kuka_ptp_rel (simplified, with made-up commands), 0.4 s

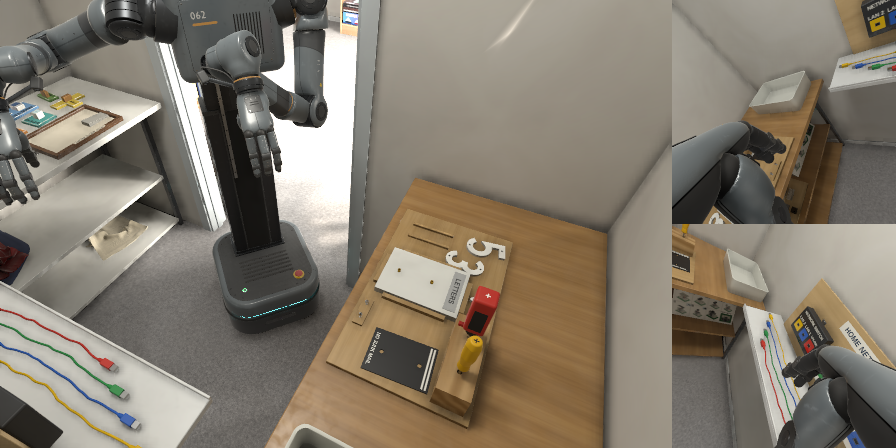R joints -44 53 48 136 72 -71 6, 354 -493 328, 0 0 -100, 100 0 0, 96, tips 17 -13 122, 29 106 123, 6 107 125, -18 107 121. L joints 22 -3 -48 123 -17 -115 45, 437 -30 324, 0 0 -100, -100 0 0, 96, tips 17 13 122, 29 -106 123, 6 -107 125, -18 -107 121. Torso joints 765. Base. Camera 1219 -150 875, -65 27 -71, 37 93 1

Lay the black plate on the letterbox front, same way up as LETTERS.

R: PTP_REL {A1 0.97, A2 1.46, A3 -1.45, A4 -1.00, A5 -0.56, A6 0.29, A7 0.92}
L: PTP_REL {A1 0.33, A2 -0.07, A3 0.91, A4 -1.06, A5 0.70, A6 0.66, A7 -0.26}
SET_base({forward 20.2, left -0.2, turn_left -0.45})
